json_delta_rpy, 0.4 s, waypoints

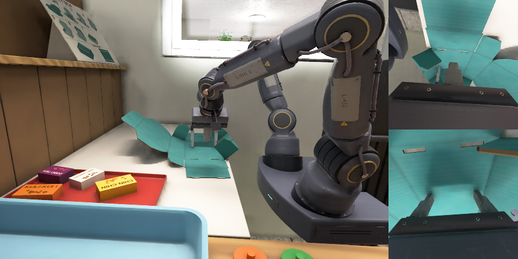R 391 -204 17, 0 31 -95, -100 -1 0, 90. L 397 -7 109, 1 -54 -84, 100 2 0, 0. Base. Camera 462 725 323, -3 -97 -25, -100 2 3

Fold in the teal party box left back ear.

{"right": {"position": {"x": -0.5, "y": 1.0, "z": -9.4}, "rotation": {"roll": 0.1, "pitch": 0.0, "yaw": 0.0}}, "left": {"position": {"x": 72.2, "y": 37.2, "z": -26.8}, "rotation": {"roll": -2.3, "pitch": 0.0, "yaw": -0.1}}}
